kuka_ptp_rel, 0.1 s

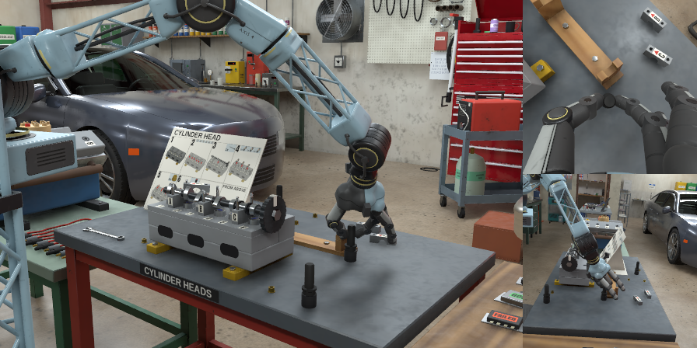R joints 71 65 9 73 29 49 -28, 522 -678 80, 45 23 -87, 51 -86 4, 14, tips 0 -22 175, 30 95 176, 0 16 177, -30 95 176. Torso joints 609. Camera -808 -1011 524, 89 39 -21, 40 -92 0

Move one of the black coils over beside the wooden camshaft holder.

GRIP(0.0)
SET_thumb({thumb_x 0.0, thumb_y -5.3, thumb_z 2.5})
SET_middle({middle_x 0.0, middle_y 9.0, middle_z 5.7})
